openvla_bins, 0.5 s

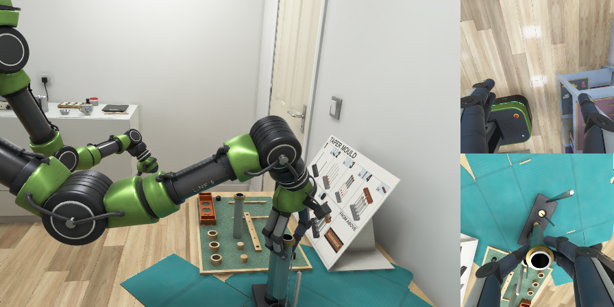R 113 186 689, -8 95 31, -79 13 -60, 17, tips 0 -16 144, 12 18 146, -12 18 146. L -356 160 1500, -4 94 33, 99 8 -10, 126, tips 0 75 145, 12 -74 147, -12 -74 147. Base. Camera 1407, 5 -94 -33

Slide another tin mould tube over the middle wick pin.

128 141 133 128 128 128 5 128 128 128 128 128 128 128 128 128 128 128 128 128 128 128 255 128 128 128 128 128 128 128 128 128 128 128 128
